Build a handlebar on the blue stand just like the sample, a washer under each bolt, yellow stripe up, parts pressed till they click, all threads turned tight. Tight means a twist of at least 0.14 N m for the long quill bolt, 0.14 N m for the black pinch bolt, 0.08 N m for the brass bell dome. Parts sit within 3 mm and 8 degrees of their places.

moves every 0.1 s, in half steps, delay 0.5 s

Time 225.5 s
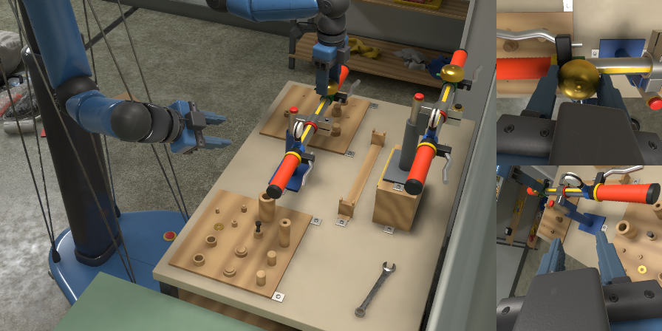C539 R485699524569550552520555419042e401696556 L546719596501600499435500424051e481675641

L500500502502606498500
L500500502502606498500
L500500502502608500500
L500500502500608500500
L500500502500606498500
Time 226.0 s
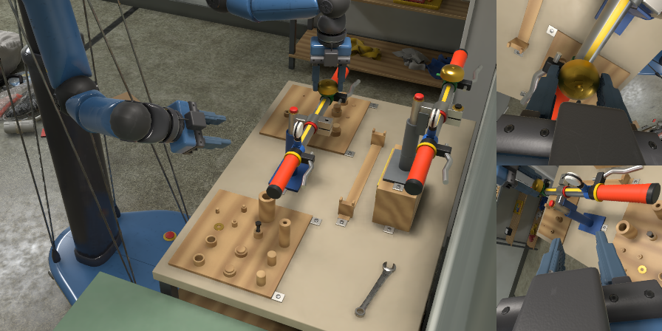C539 R484699524569550552520555419042e401696556 L546719596500600499401500516051e481675641

L500500502500606498500
L500500502500608500500
L500500502500600500500
L500500502500562500500
hold
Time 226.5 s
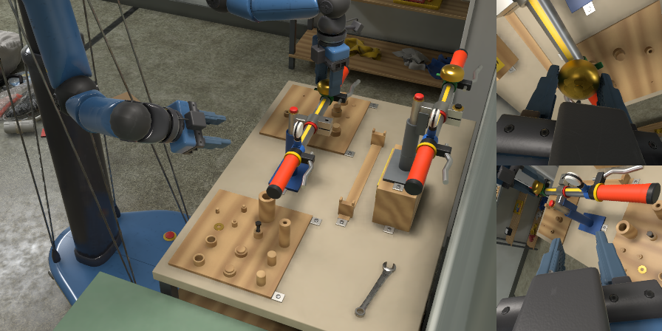C539 R484699524569550552520555419042e401696556 L546719596500600500462500593051e481675641

hold
hold
L500500502500500500510
hold
hold
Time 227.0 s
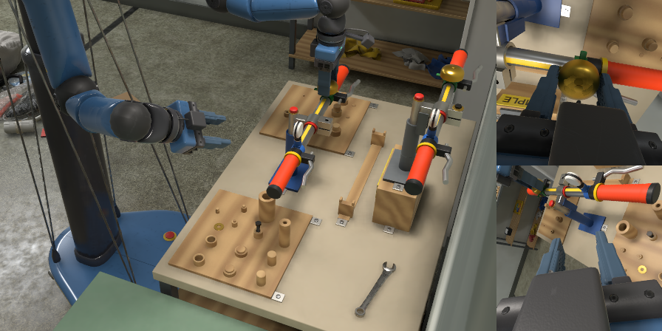C539 R484699524569550552520555419042e401696556 L546719596500600500539500592051e481675641

hold
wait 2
L500498498500476500500
L500498498500430500500
L500500500500400500500
L500500500498392500500
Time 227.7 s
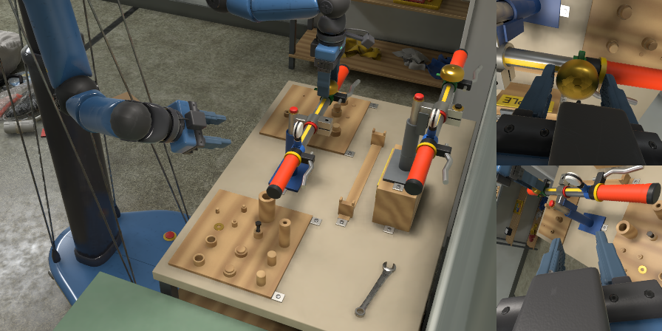C539 R485699524569550552520555419042e401696556 L546719597500600500539500592061e481675641

L500500500498390500500
L500500500500390500500
L498498500500390500500
L498498500500390500500
L500500500498390500500
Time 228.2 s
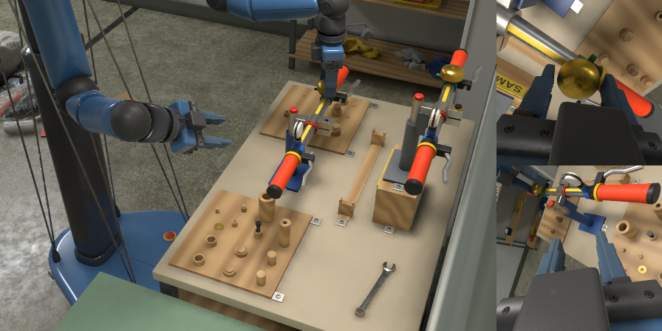C539 R484699524569550552520555419042e401696556 L546719596501600500495500600061e481675641

L500500500498390500500
L500500502500392502500
L500498502500390502500
L500498500498390500500
L498500500498390500500
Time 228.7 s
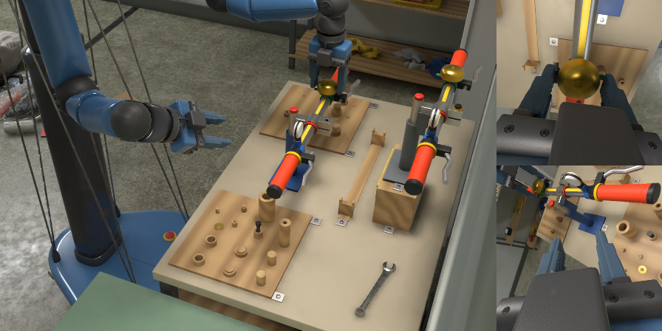C539 R484699524569550552520555419042e401696556 L546719596501600500406501535061e481675641

L498500500500390500500
L500498500500390500500
L500498500498390500500
L500500500498390500500
L500500500500392500500
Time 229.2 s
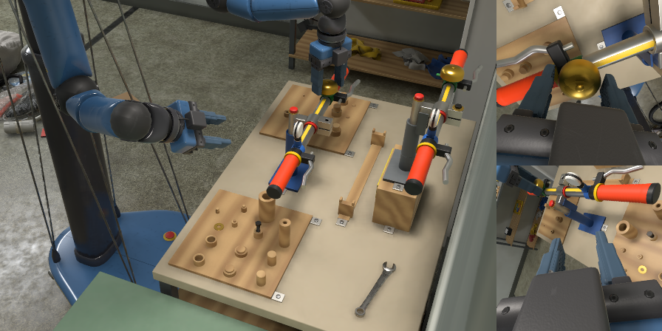C539 R485699524569550552520555419042e401696556 L546719596501600499423500436061e481675641

L500500500500392500500
L500498500498390500500
L500500500498390500500
L500500500498390500500
L498498500498390500500
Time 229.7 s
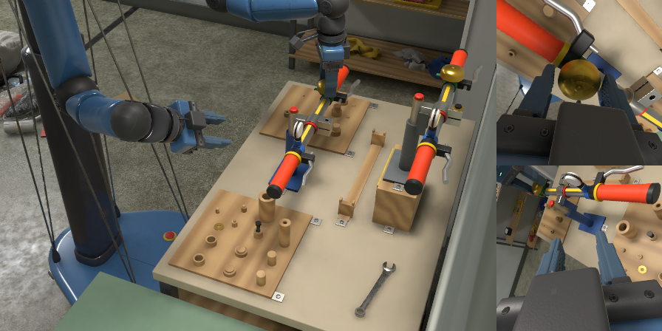C539 R484699524569550552520555419042e401696556 L546719596501600500518500402061e481675641

L498498502498390500500
L500500500500390502500
L500500500500390502500
L500498500500392500500
L500500500500416500486
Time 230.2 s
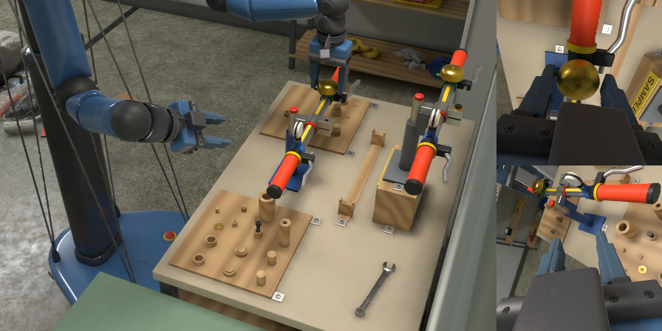C539 R484699524569550552520555419042e401696556 L546719596501600499594499467061e481675641

L500500500500460500500
hold
hold
hold
hold
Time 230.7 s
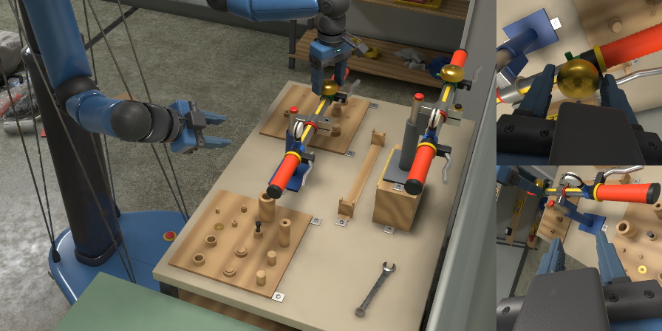C539 R484699524569550552520555419042e401696556 L546719596500600500577500563061e481675641

L500500502500524500500
L500500502500570500500
L500500502500600498500
L500500502500608498500
L500500502500610500500
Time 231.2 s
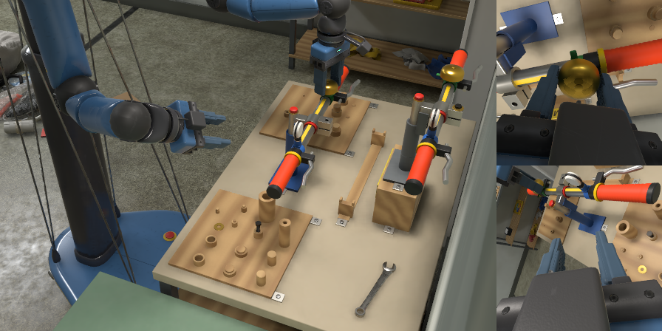C539 R484699524569550552520555419042e401696556 L546719596500600500571500570050e481675641

L500500502502610500500
L500500502502610500500
L500500502500610500500
L500500502500610500500
L500500502502610498500
